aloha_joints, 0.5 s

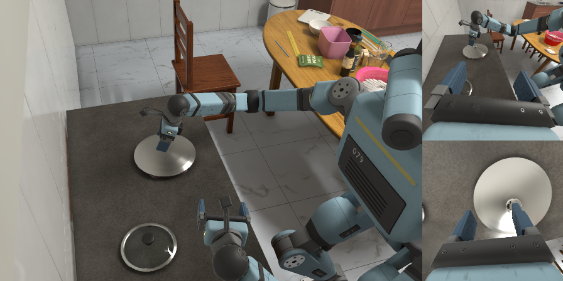R joints 44 47 -28 95 -132 97 35, 667 -459 137, 34 -8 -94, -23 -97 -1, 70. L joints 54 14 -27 91 -74 82 -52, 612 44 342, -21 -95 -21, -96 25 -13, 94. Torso joints 237. Camera 843 612 1141, -24 -69 -68, -96 29 4
[0.946, 0.247, -0.464, 1.583, -1.285, 1.425, -0.899, 1.00, 0.763, 0.823, -0.494, 1.661, -2.309, 1.692, 0.616, 0.74, 0.237]

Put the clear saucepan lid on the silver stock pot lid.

[0.945, 0.248, -0.463, 1.584, -1.285, 1.425, -0.899, 1.00, 0.868, 0.625, -0.613, 1.600, -2.384, 1.702, 0.585, 0.74, 0.237]
